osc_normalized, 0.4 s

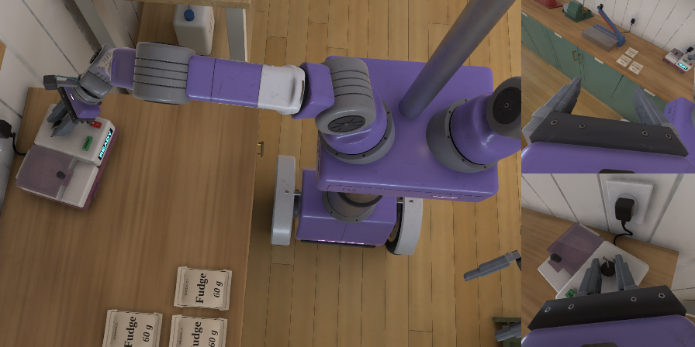R 38 -797 107, 42 -66 -62, -84 -54 0, 28. L 380 86 341, 41 -77 -49, -88 -48 2, 94. Camera 419 -299 1201, -27 -1 -96, -8 100 1

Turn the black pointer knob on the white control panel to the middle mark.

[0.001, -0.006, 0.000, -0.001, 0.001, -0.322, 0.59, 0.000, 0.000, 0.000, 0.000, 0.000, 0.000, -1.00]
